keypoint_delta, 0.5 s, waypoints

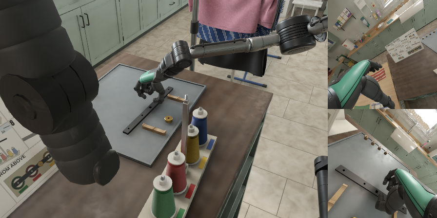R -52 581 782, -1 100 -1, -86 0 50, 15, tips 17 26 106, 18 68 108, 6 44 75, -10 40 66, -22 39 59. L -79 57 76, -1 100 0, 94 1 -34, 96, tips 15 12 123, 21 -106 124, 4 -106 125, -13 -107 122, -28 -104 102. Base. Camera 621, -1 62 79, 100 1 0

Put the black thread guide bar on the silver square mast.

R498536500500500502508500498t500500500i500500500m500500500r500500499 L500500500 B500500500
